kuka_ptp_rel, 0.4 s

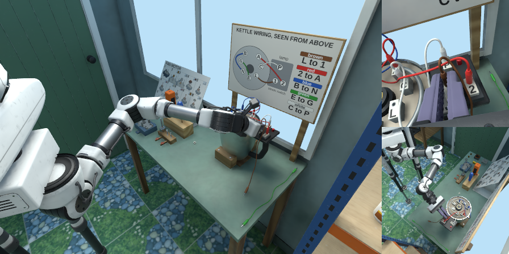R joints -60 101 82 105 135 71 105, 903 117 244, 83 30 -48, 34 -94 1, 7. Torso joints 561. Base. Camera 503 -428 726, 19 78 -60, 96 -27 -5

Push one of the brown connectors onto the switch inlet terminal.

PTP_REL {A1 0.00, A2 -0.71, A3 0.98, A4 0.40, A5 1.16, A6 -0.29, A7 -0.79}
GRIP(0.3)
